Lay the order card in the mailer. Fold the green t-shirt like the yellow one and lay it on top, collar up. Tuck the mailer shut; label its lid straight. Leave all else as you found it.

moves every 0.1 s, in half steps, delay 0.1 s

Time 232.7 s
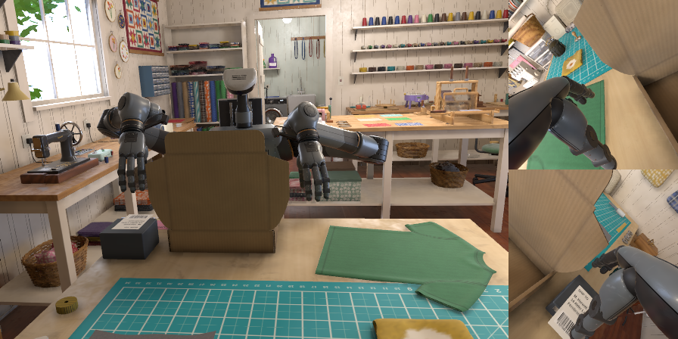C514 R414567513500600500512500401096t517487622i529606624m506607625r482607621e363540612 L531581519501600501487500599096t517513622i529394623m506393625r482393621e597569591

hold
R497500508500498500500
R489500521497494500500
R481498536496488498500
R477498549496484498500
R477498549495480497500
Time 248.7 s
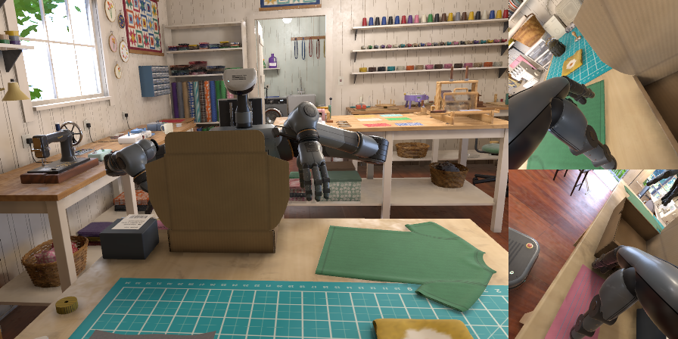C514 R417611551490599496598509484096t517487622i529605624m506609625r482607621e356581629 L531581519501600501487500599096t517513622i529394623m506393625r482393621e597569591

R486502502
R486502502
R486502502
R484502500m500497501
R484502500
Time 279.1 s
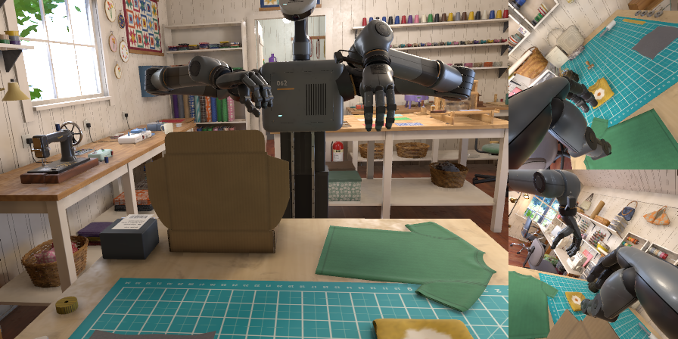C514 R500521509544583465557444440027t517525623i526569624m506568624r485569621e409504611 L565531484500600500514500599060t517493624i527417625m506417625r484417621e642513550

R560524456503504495500t500498501i500501501m500500501 L526536472500504500500t500490500i500505500m500505500r500505500
R567530455503506495500t500501500i500499500m500499500 L530540471t500492500i500505500m500505500r500504500
R569534458503510497500m500501500 L533540471498502501500t500495499i500505499
R566538463504512499500 L529538472498504501500t500501500i500502500m500501500
R562542467506516500500 L524534473t500499500i500501500m500501500
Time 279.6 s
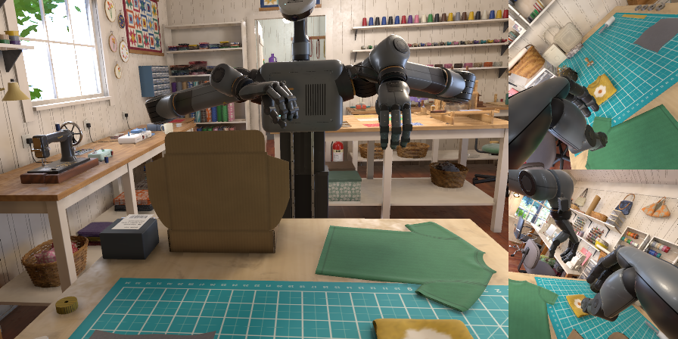C514 R517529498545582466551445434025t517526623i525568625m506567625r485569621e415526589 L572541476500600500516500599037t517480624i526428624m506427625r485426621e646516555

R559546467507516502500 L522534473500502500500t500488498i500506499m500504499
R557550468507518502500 L520536472500502500500t500498500i500501500m500501500
R557552468508520503500 L523538469500504500500i500498500
R557554471510522505500 L525542468500504500500
R554556474510522505500 L525544465m500499500
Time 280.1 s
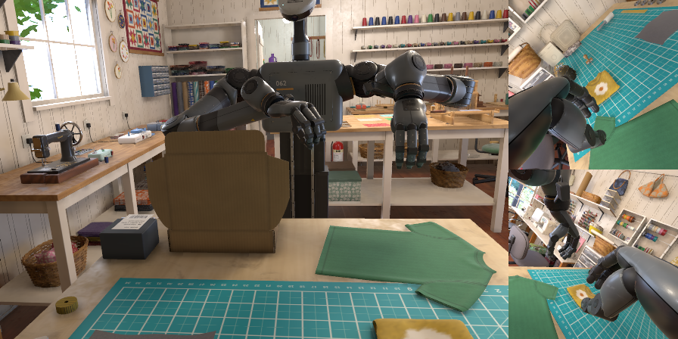C514 R532542489537586465541451423025t517526623i525568625m506568625r485569621e432544573 L578551469500600500520500598034t517478624i526428624m506428625r485426621e646519556

R548562476512524505500 L524546460500504500500
R540564479515528508500 L521548457
R534562481515530508500 L521550455497504500500
R528562483515530508500 L521550455497504500500
R524560485516528510500 L521548457500504500500
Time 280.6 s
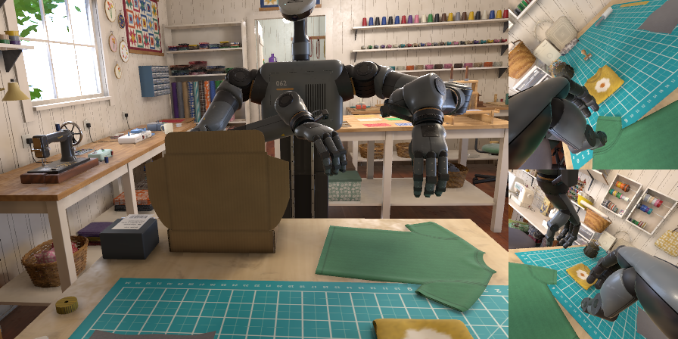C514 R542557484525592469525463411025t517526623i525568625m506568625r485569621e450553565 L584563458500600500522500597036t517479624i526427624m506427624r485426621e644524554

R521556487516526510500e551504479 L518544460
R516548491514522507500e544500483 L514538464497502500500
R510536494510518505500 L510528472497502500500
R507522496505512503500 L507518483
hold
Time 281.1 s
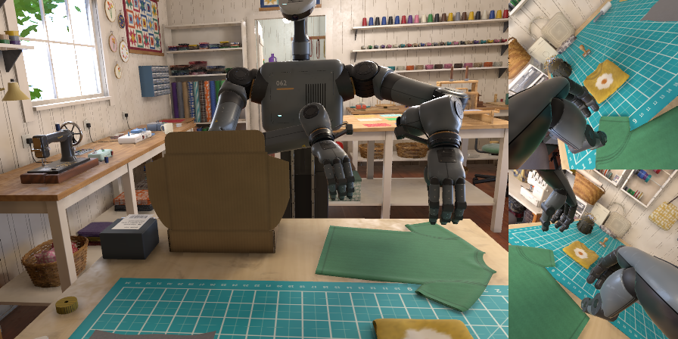C514 R547572481512597477505477403025t517526623i525568625m506568625r485569621e463555561 L589575448500600500525500597036t517479624i526427624m506427624r485426621e639528551

R501502502 L500502500
hold
hold
R495514491504504502500 L501510492
R490528482508510503500 L503524482500502500500
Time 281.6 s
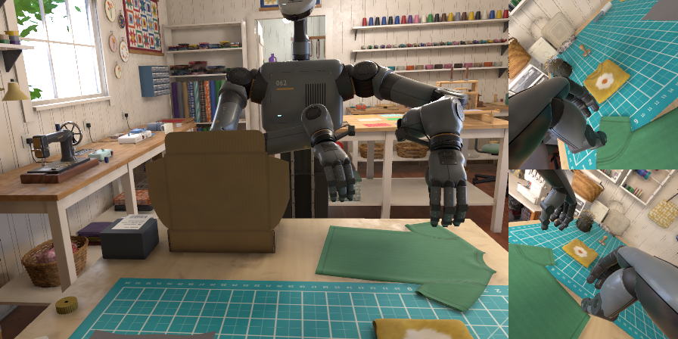C514 R547573480511597478504477403025t517526623i525568625m506568625r485569621e465555560 L589575447500600500525500597036t517479624i526427624m506427624r485426621e638529550

R488542474511514504500 L503538473
R485552468513518502500 L502546466500502500500
R484556464514520504500 L504550465500502500500
R482554465514520504500 L502550466500502500500
R482554465514520504500 L502550466499502498500
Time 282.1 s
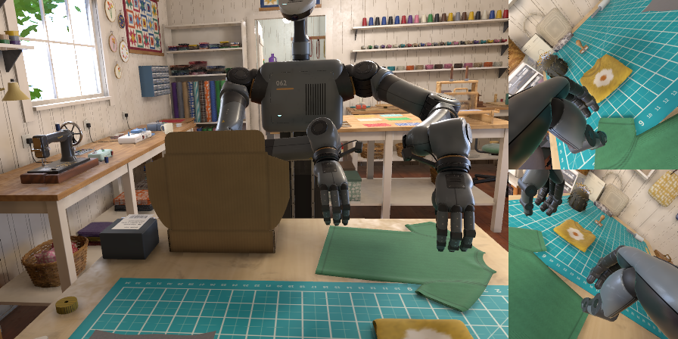C514 R543586473505599488489489401025t517526623i525568625m506568625r485569621e471555559 L590587439500600500527500596036t517479624i526427624m506427624r485426621e631533546

R482556468512518505500e532488485 L504552468499502498500
R482556470511516504500 L504552468
R482558473510514502500 L502554469
R483556478507512502500 L500554473500502500500
R484552485504508502500 L499548477
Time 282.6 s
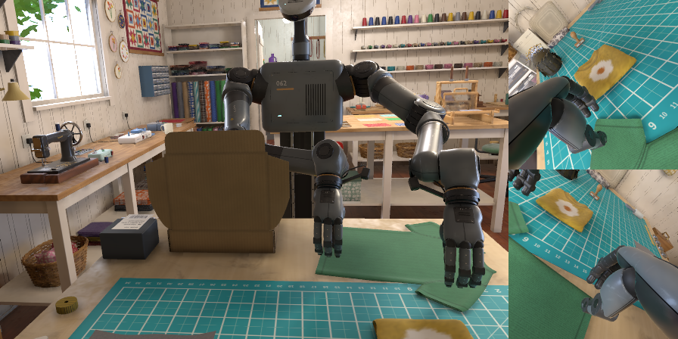C514 R538601465501600499474499403025t517526623i525568625m506568625r485569621e480553556 L591601430500600501529499596036t517479624i526427624m506427624r485426621e618536540

R486542491501504502500 L498538483
R489528494 L499528490
R496512498 L500514497499500498500
R498504501
hold
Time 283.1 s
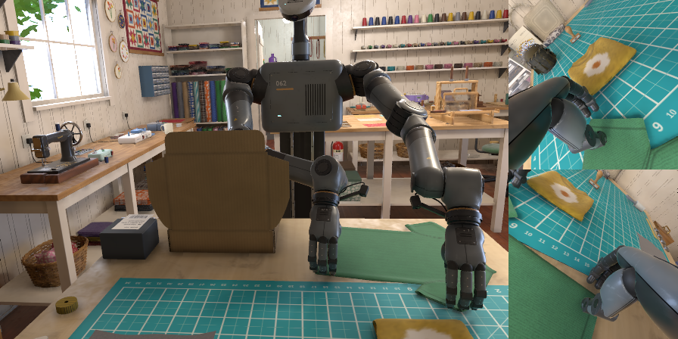C514 R535610462500600500471500404025t517526623i525568625m506568625r485569621e484553556 L590609427500600500529500596036t517479624i526427624m506427624r485426621e603536535

hold
hold
R499502498 L499502498
R500504500 L500504500
R501506502 L498504501
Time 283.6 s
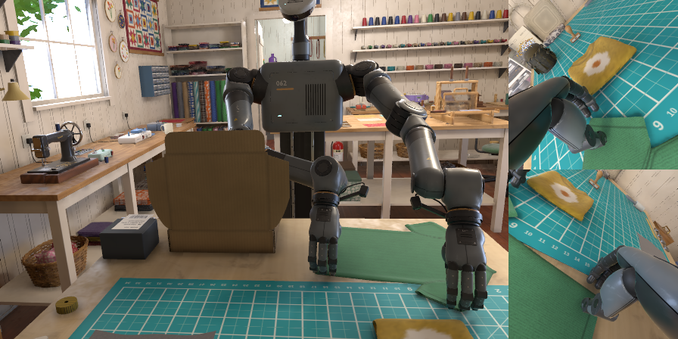C514 R535610462500600500471500404025t517526623i525568625m506568625r485569621e484553556 L591610427500600500529500596036t517479624i526427624m506427624r485426621e603536535

R500506500 L501504502
R500506500 L500506500
R500504500 L500506500
R498506501 L497506500
R498506501 L500504500
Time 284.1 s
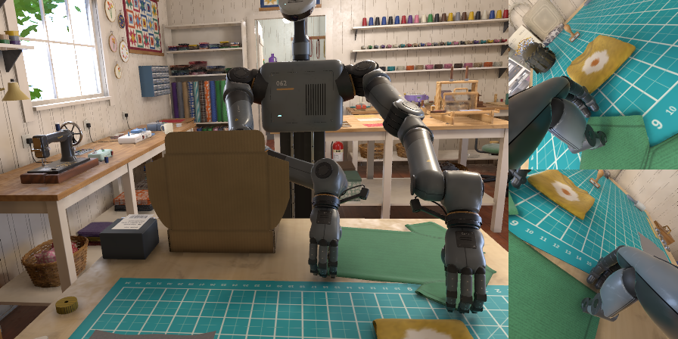C514 R536611462500600500471500404025t517526623i525568625m506568625r485569621e485553556 L591611427500600500529500596036t517479624i526427624m506427624r485426621e601536535

R500506500 L500504500
R500506500t500499501 L500506500
L500508500
Rt499499501
R500508500t499498501
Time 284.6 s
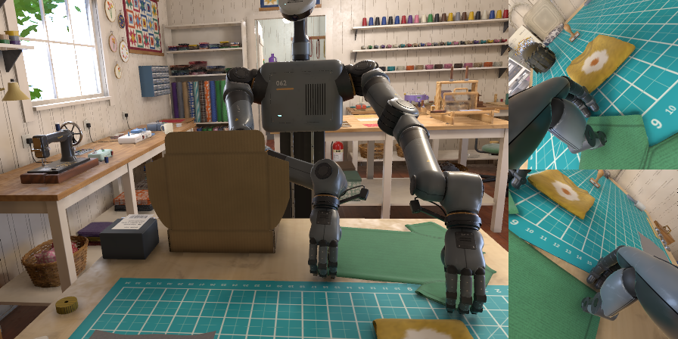C514 R536612463500600500471500404024t517527623i525568625m506568625r485569621e485553556 L591612427500600500529500596036t517479624i526427624m506427624r485426621e597535534

Lt500501500
hold
Rt499497500
Rt500502500i500498500m500497500r500497500 Lt500498500i500502500m500503500r500503500
R500508503t500505500i500495500m500495500r500494500 L501508502t500496500i500504500m500505500r500505500
R501508507m500495500 L502508506i500504500r500505500
R501508507t500504500i500495500m500495500r501494500 L504508507t500496500i500504500m500505500r500505500
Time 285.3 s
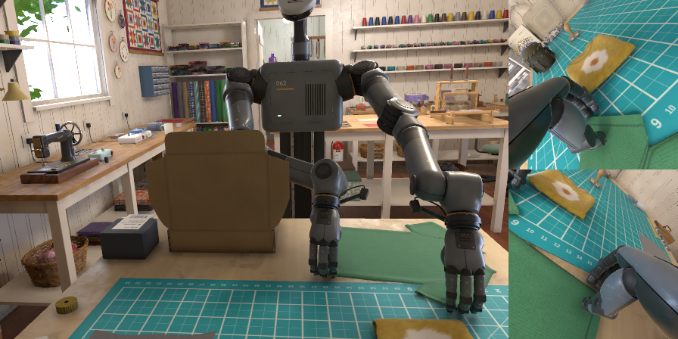C514 R536612463500600500471500404020t517529624i525566625m506566625r486566621e485554556 L591612428500600500529500596033t517478623i526429624m506430625r485429621e597535534

R500506506t500504500i500495500m500495500r501494500 L504508507t501496500i500504500m500505500r500505500
R500506506t500503500i500495500m500495500r501494500 L502508506t500497500i500504500m500505500r500505500
R498508504t500503500i500495500m500494500r501494500 L502508506i500504500m500505500r500505500
R500508503t500503500i500495500m500494500r501494500 L502508506t500498500i500504500m500505500r500505500
R500506503i499495500m500494500r501494500 L504508507t500498501i500504500m500505500r500505500
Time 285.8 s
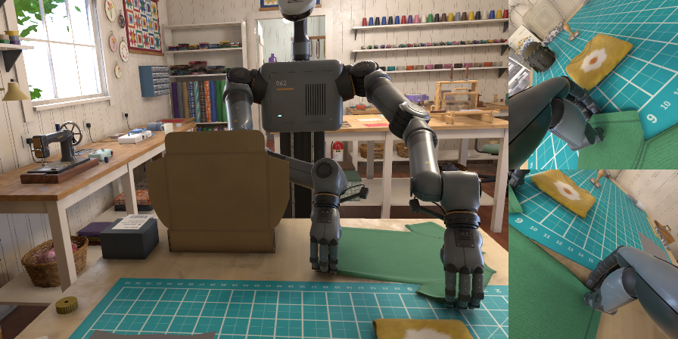C514 R536612465500600500471500404005t517536623i524558625m506558625r487557621e484555557 L591612429500600500529500596019t516471623i525435625m506437625r486437621e606539537

Rt499503501i499494500m500494500r501494499 L504508507t500498501i500504500m500505500r500505500
R499508498t500503501i499494500m500494500r500494499 L504508507t500498501i500505500m500505500r500506500
Rt500504500i499493499m500494499 L502510506t500498501i500505500m500505500r500506500
Ri500495499m500498499r500498500 Lt500498501i500505500m500505500r501506500
R498508501t501517494i499489496m500493496 Lt500497501i500505500m500506500r501506500
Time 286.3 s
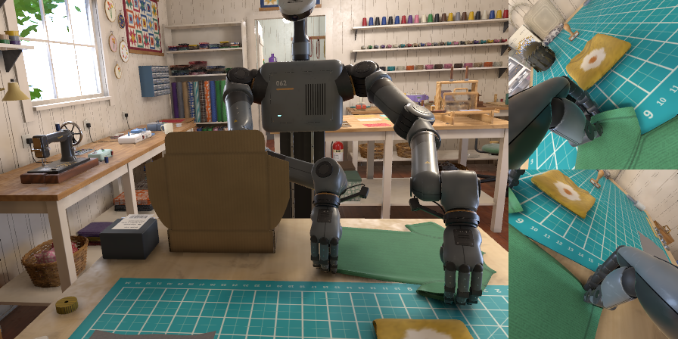C514 R536611465500600500471500404000t517538625i524552625m506551626r487548621e484555557 L592612431500600500529500596005t517465623i525441625m506445625r487445621e610540539

Rt503530486i498482492m500490494 Lt500496500i500505500m500506500r501506500
Rt505539478i498476488m500486492 L503510500t500494500i499505500m500506500
R499508498t506539479 Lt500496500i499506500
Rm500487493 Lt500498499i499506499
Rt506537480 Lt502482494i499510496m500507496
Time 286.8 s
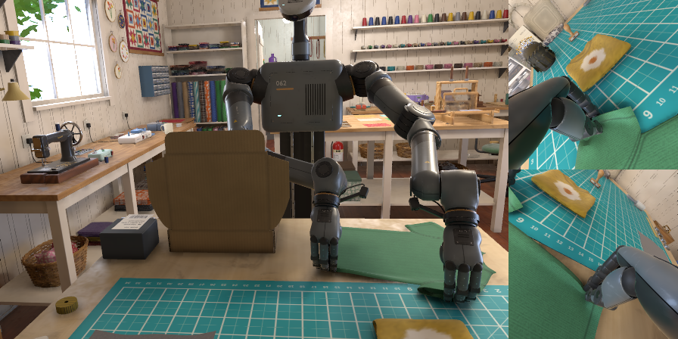C514 R536612465500600500471500404000t516540624i524550625m506550625r487548621e484555558 L592611431500600500529500596000t516463625i524447625m506450626r487452621e610540539

Lt504468487i499516493m500511494
R499508498 Lt506458479i498522489m500514492
hold
hold
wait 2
R500504500498500501500 L504502505498500501500
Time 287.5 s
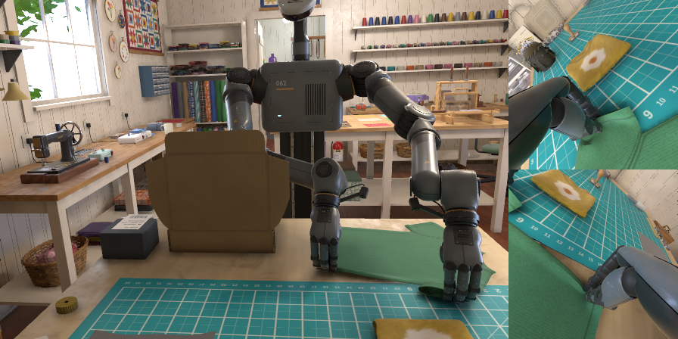C514 R536612465500600500471500404000t516540624i524550625m506551626r487548621e484555558 L592611431500600500529500596000t516462624i524449625m506450626r487453621e611540539

R498502501497500503500 L505494509496498501500
R501496504494502502500 L508482512494498502500
R501492507491502502500 L507472517491500502500
R501488510490500504500m500486492 L507466520490500504500
R501488510490500504500 L507466520490500504500
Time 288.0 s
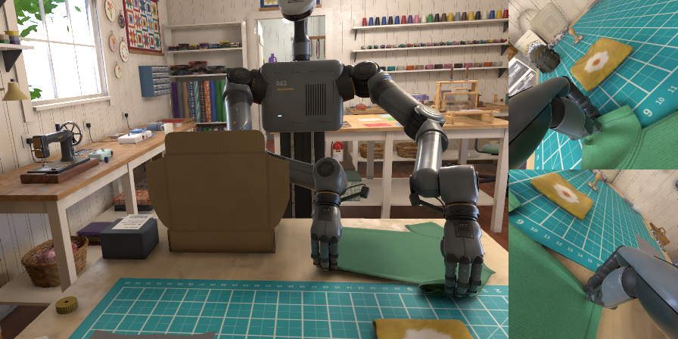C514 R537611466499600496471495404000t515542623i524549624m506551626r487548621e482556558 L593608433499600495529505596000t516461624i524449625m506450626r487453621e620542544

R502488509490500504500 L507470523490500504500
R504490510490500504500 L507472523490500504500
R504490510490500504500 L508474525491500505500
R502490511491500502500 L508474527491500505500
R503490513491500502500 L508478530491500502500
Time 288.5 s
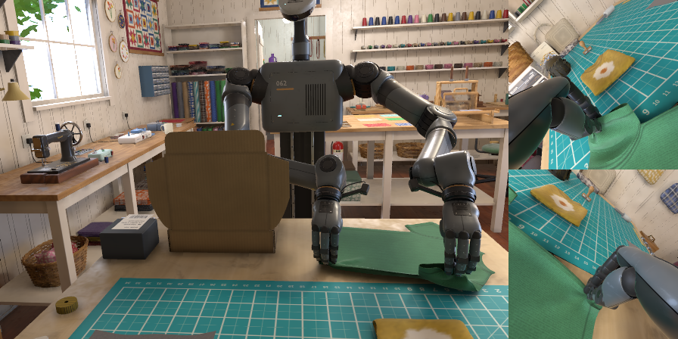C514 R537608468495599486471485405000t514544623i523547624m506552627r487548621e480558560 L595600439496599486528515595000t516461624i524449625m506449627r487453621e633543553

R503492513490500504500 L508480530491500502500
R503492513490500504500 L509482529491502502500
R502494511493500504500 L510484526493502504500
R504496507494500502500 L507488520494500502500
R502498506 L505492514494500502500
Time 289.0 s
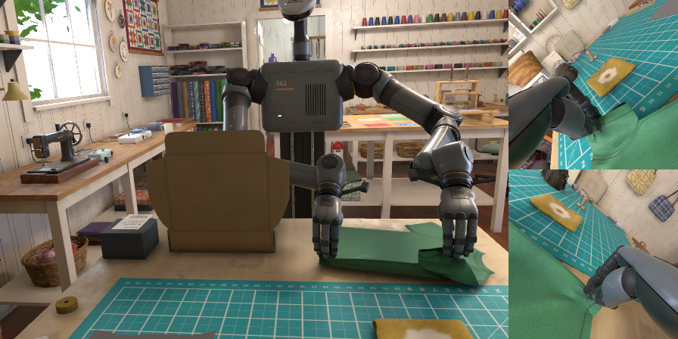C514 R538605471493597478472477407000t514544623i523547624m506552627r487548621e478560562 L597594447494597478528523593000t516461624i524449625m506449627r487453621e642543562

L501498507
L500500503
hold
hold
hold
hold
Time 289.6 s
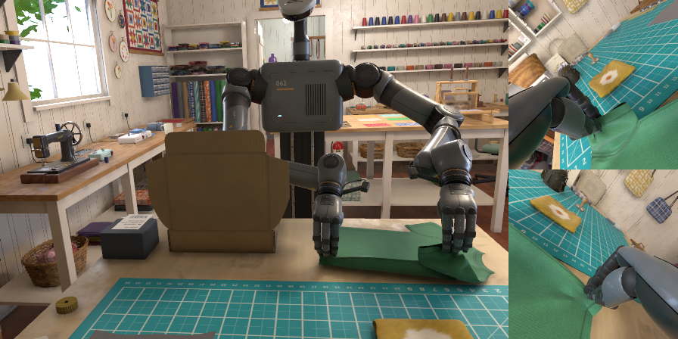C514 R538605472492597476472475407000t514544623i523547624m506552627r487548621e477560562 L598593449493597475528526592000t516461624i524449625m506449627r487453621e643544565

R501498504496500501500 L502496509498500501500
R502496509493500501500 L506494519496500501500
R502494514491500502500 L508490530491500502500
R505490517489500502500 L512488538490500504500
R506494519487500503500 L511490540490500504500
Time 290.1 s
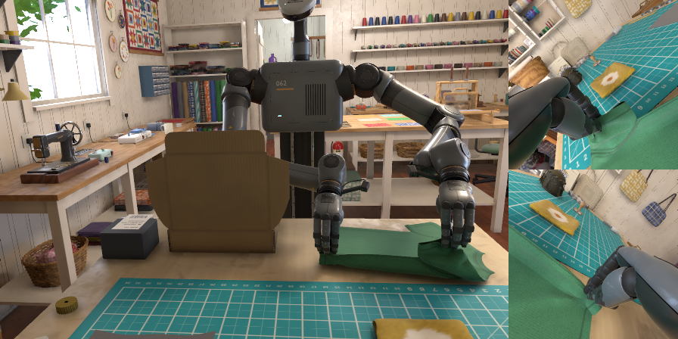C514 R539604474491595471472470409000t514544623i523547624m506552627r487548621e476561563 L599591453491595471528530591000t516461624i524449625m506449627r487453621e646544569

R506496519487500503500 L513496542490500504500
R503498516490500504500 L511502540490500504500e518510551
R503500516490500504500 L511506540490500504500
R505504517490500504500e495502504 L510510539490500504500
R505504517488500505500 L513514539490500504500
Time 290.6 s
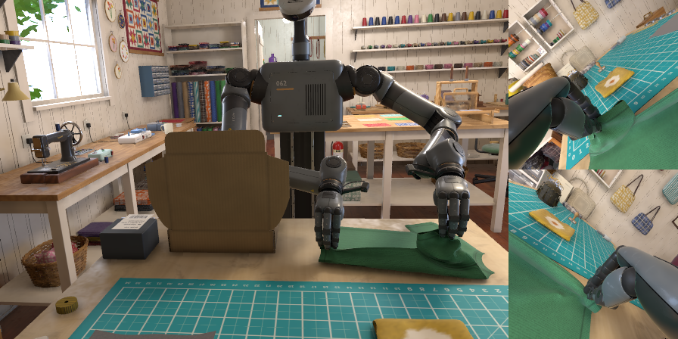C514 R540603478489591461473459413000t514544623i523547624m506553627r487548621e475563566 L602591464489592462526540588000t516461624i524449625m506449627r487453621e651547583

R505504514488500505500 L512516538487500503500
R505506514490500504500 L510518536487500503500
R505508514489500502500m500484491 L510522536490500504500
R505508514489500502500 L510526536490500504500
R503508513490500504500 L509528532488500505500
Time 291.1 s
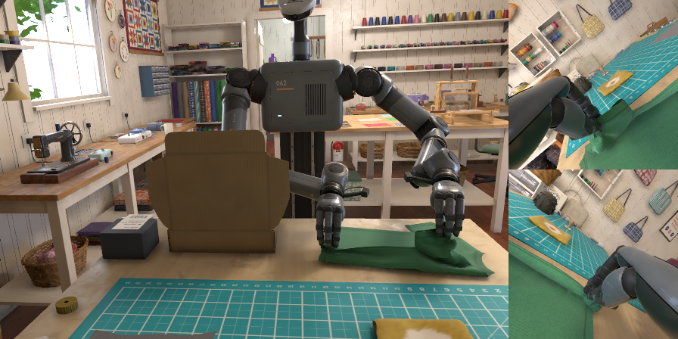C514 R541604482486586451475449418000t514544623i523547624m506553627r487547621e475564567 L605595473486587452525550583000t516461624i524449625m506449627r487453621e649556598

R503510513488500505500 L509532529488500505500
R502510511488500505500 L508534527489500502500
R504512510489500502500 L507534526489500502500
R502512509489500502500 L506534522490500504500
R501510507490500504500 L505532517490500504500
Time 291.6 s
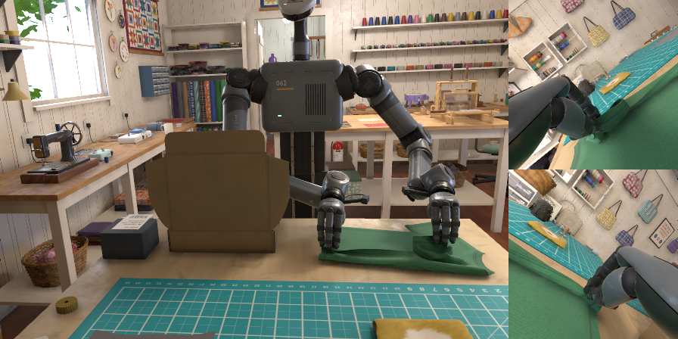C514 R542607485483580442477440423000t514544623i523547624m506553627r487547621e476566569 L607603481483581443523559577000t516461624i524449625m506449627r487453621e640565610

R501508504493500504500 L503526513491500502500
R501506504494500502500 L504518510494500502500
hold
hold
hold
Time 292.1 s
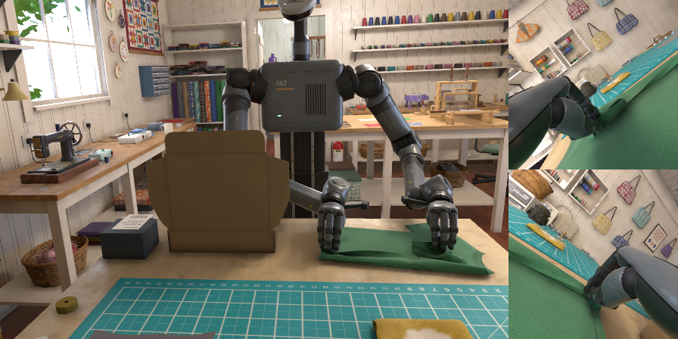C514 R542608486482576438478435427000t514544623i523547624m506553627r487547621e477567570 L608608483481577439522564574000t516461624i524449625m506449627r487453621e634570615

hold
Rt508533482i499482490 L498500501t507462480i498522489m500514492
Rt506522489i499491495m500492494r500505501 Lt504474487i499512494m500506494r499493500
Rt504499498i501510501m500506497r499511500 Lt502499497i501492500m500490498r499485501
Rt503482501i502519501m500515499r498523502 Lt501518500i502481500m500478501r498477500
Rt502478502m500513499r499516500 Lt501522500i502481500m500483499
Rt501481502i501514500m500511500r499510499 Lt500520501i502484499m500486499r499492499
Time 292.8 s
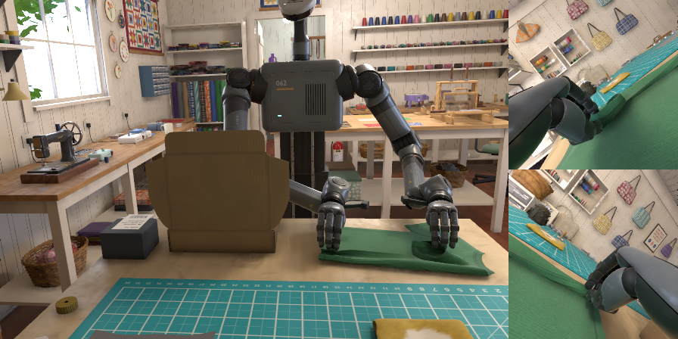C514 R542608486482576438478435427008t517536622i525559625m506562625r486564622e477567570 L608608483481577439522564574015t517467623i525437625m506435626r486435622e634570615

Rt500492500m500504499r500503499 Lt500508500i501493499m500495498r500495499
Rt500498500 Li500498500r500497500
hold
Lt500503500
Lt500504501
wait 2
R501498504502500499500 L501498504
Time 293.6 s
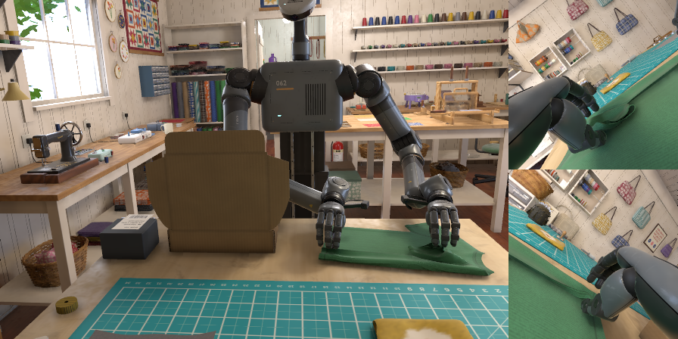C514 R542608486482576438478435427028t517524623i526569624m506569624r485569621e477567570 L608608483481577439522564574035t517478624i526427625m506426624r485427621e634570615

R502494509504500499500 L504496507502500499500t500505501
R503488513506502498500 L505490512505500496500t500504500
R505484514509502498500 L506486516507500496500
R506482516510500496500 L506482516509500498500t500501500
R503482516510500496500 L505480514511500498500t500498500
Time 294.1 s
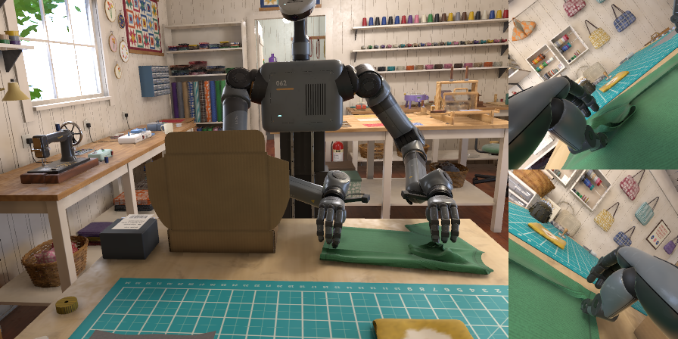C514 R543606489483580442477440424028t517524623i526569624m506569624r485569621e476567570 L609606486483580442523560576039t517482624i526427625m506426624r485427621e637567617

R502482514513500497500e490496498 L503480513513500497500
R503480513513500497500 L503480513512500495500
R505480512513500497500 L505480512510500496500
R505484512510500496500 L505482512510500496500
R502488509509500498500 L502488509509500498500
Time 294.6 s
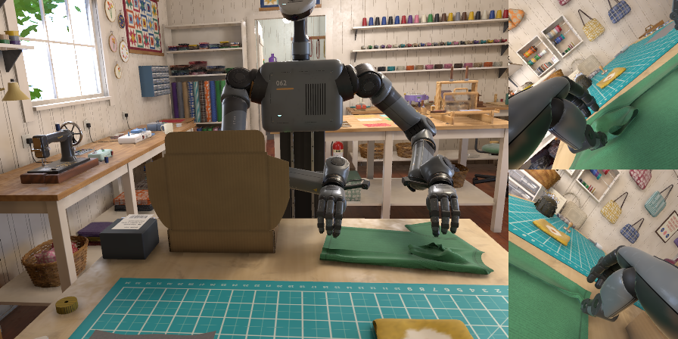C514 R544601493485586452475450417028t517524623i526569624m506569624r485569621e474567570 L610601490486586451525551582037t517480624i526427625m506426624r485427621e646558617

R501492504507500499500 L501492507507500499500
R500496503 L500496503504500499500
R501498502
hold
hold
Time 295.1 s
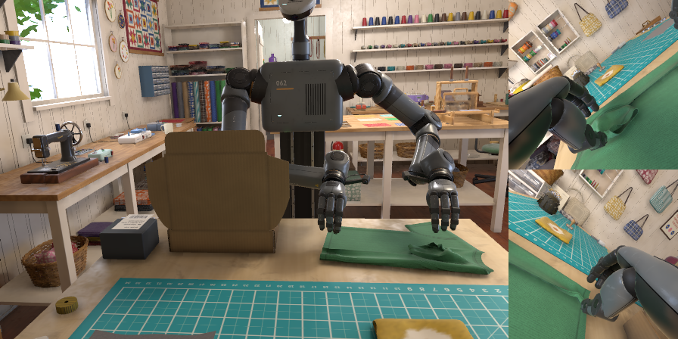C514 R545600494486588455474453415028t517524623i526569624m506569624r485569621e474567571 L610600491487588455525547585037t517480624i526427625m506426624r485427621e650553616

R503496513506500498500t500501500i500501500m500501500r500499500 L503496513506500498500
R507492526512500495500i500499500m500500501 L508492527512500495500
R513486539517500493500m500499500 L514490541517500495500
R515486548522500494500m500499500 L518490551522500494500
R518488551523500493500e508510509 L518490556523500493500
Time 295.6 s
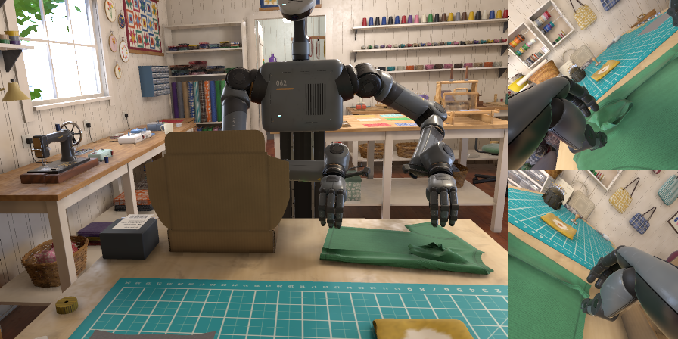C514 R547598500490593464473463411027t517525623i525569624m506569625r486568621e474568572 L612598498489593464527538589037t517480624i526427625m506426624r485427621e655545617

R518490551523500493500 L518494556523500493500
R516496552519500494500 L516498555520500493500
R516502552514500495500 L516502555519500494500
R516508552513500497500 L515508556514500495500e509442516
R516514552511500498500 L518514556512500495500e504454526
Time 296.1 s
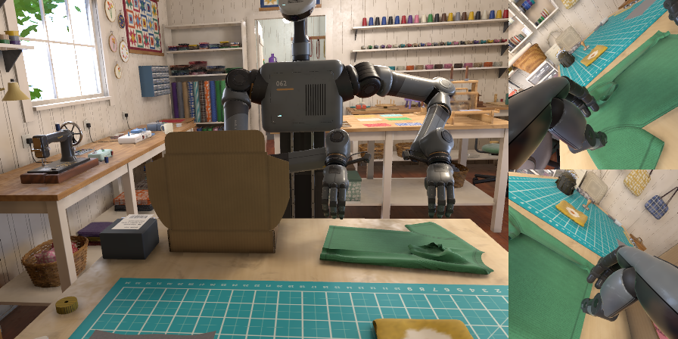C514 R551597515495598481471480406027t517525623i525568624m506569624r486568621e477572577 L617598514495598482528519594037t517480624i526427625m506426624r485427621e662525620

R517524549509500498500 L518520554510500496500
R515530545506500498500 L515528551509500498500
R512538538504500499500 L510536542
R507540529504500499500 L508540530504500499500
R503536519e495504510 L504536520
